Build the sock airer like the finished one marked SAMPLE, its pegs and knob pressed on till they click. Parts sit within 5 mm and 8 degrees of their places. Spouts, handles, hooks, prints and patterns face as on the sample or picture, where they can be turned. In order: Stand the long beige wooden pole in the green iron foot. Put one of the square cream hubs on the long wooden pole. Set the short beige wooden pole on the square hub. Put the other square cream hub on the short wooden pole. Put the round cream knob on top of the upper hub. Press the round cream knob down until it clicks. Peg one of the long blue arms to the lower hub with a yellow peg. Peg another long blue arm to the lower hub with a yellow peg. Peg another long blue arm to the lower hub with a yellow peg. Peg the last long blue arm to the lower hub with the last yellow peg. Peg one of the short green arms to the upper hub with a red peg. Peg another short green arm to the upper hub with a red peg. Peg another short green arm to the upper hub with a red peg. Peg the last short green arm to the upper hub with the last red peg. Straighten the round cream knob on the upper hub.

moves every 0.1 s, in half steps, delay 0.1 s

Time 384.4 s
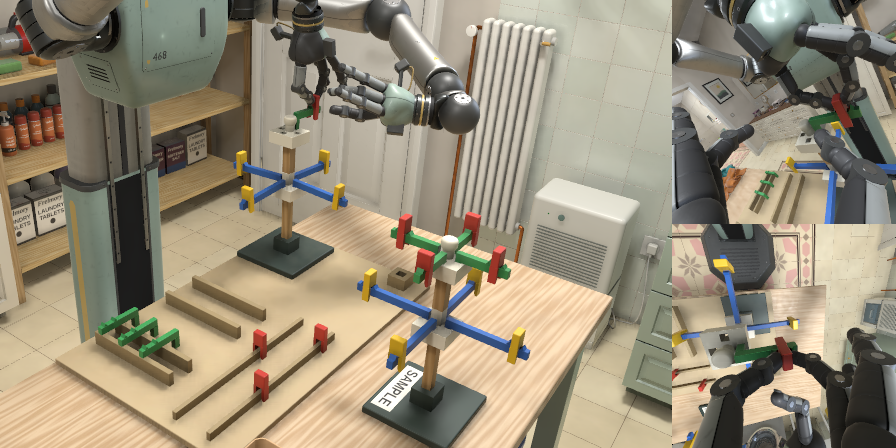C527 R494612607510598518556479580004t500491642i523577645m500513645r477578646e438529538 L504607588400498509505565576069t500545645i523399630m500458647r477400631e531582664

L452496503
L462496503
L466496504
L467494502
L468494500
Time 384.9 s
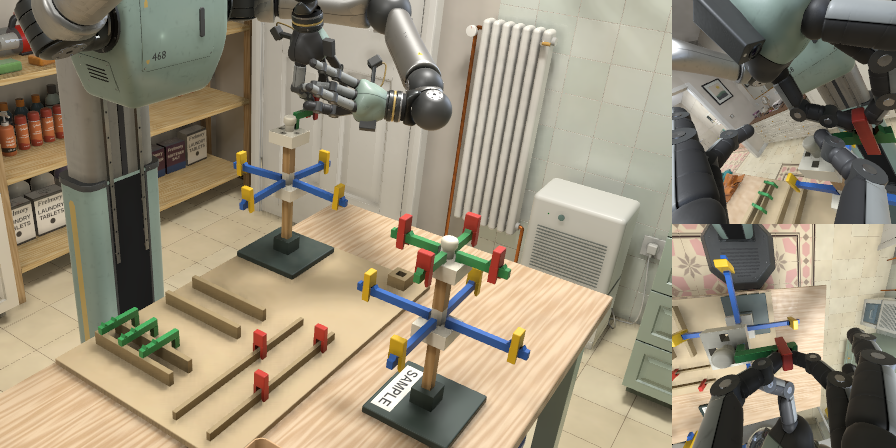C527 R494612607510598518556479580004t500491642i523577645m500513645r477578646e438529538 L491607589400498508505565576069t500545645i523399630m500458647r477400631e531580669

R496498499 L478496500
L492498502
hold
L497498501
hold
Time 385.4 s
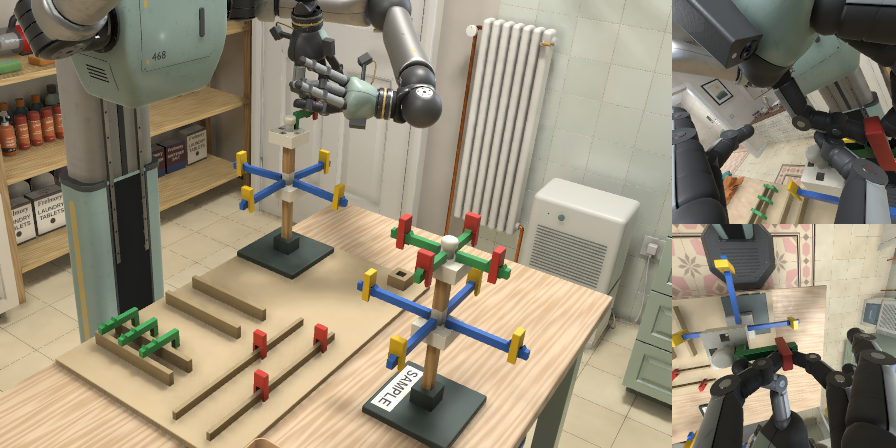C527 R494612607510598518556479580004t500491642i523577645m500513645r477578646e438529538 L488606589400498508505565576069t500545645i523399630m500458647r477400631e532579669

hold
R494498501
hold
R496498502
hold
hold
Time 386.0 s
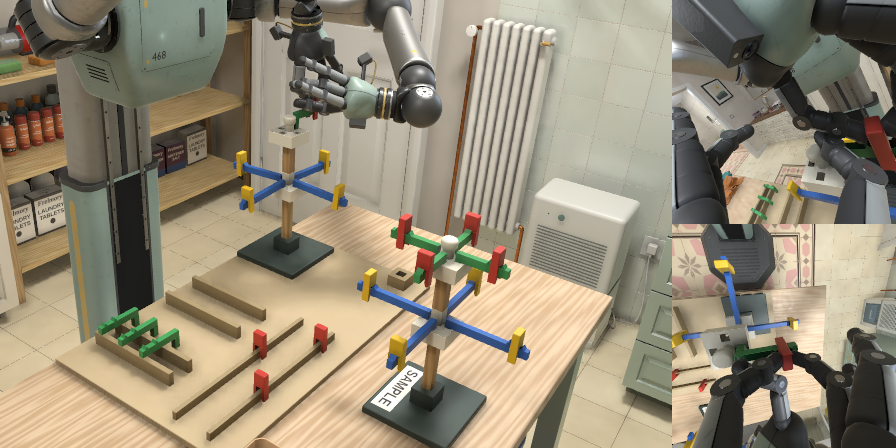C527 R493612608510598518556479580004t500491642i523577645m500513645r477578646e438529538 L488606589400498508505565576069t500545645i523399630m500458647r477400631e532579669

hold
L496504502
R494500501 L496508502
R494502501 L496512502
R497504501 L497514501
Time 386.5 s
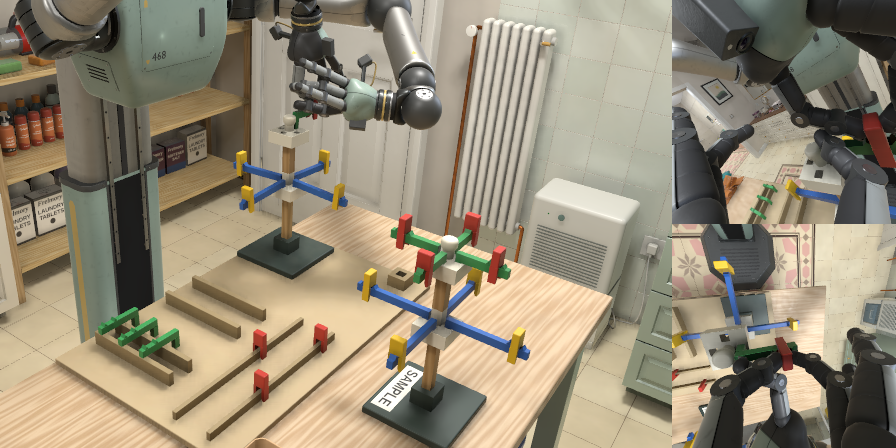C527 R493612608510598518556479580004t500491642i523577645m500513645r477578646e438529538 L488608590400498508505565576069t500545645i523399630m500458647r477400631e531580669

R497506501 L497512501
R496506499 L496510499
R496502499501500498500
hold
Lt500504500
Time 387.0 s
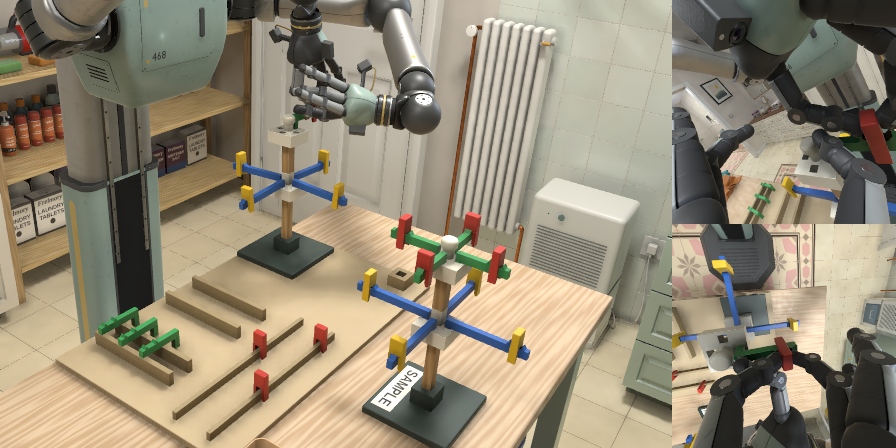C527 R493614608511598518556479580004t500491642i523577645m500513645r477578646e438530538 L488610590400498508505564576067t500542645i523399630m500458647r477400631e531580669

hold
Lt500505501
R497502501 L497506498
R497504501 L497510498t500505501
R498506499 L494512498t500506500
R498506499 L494514498
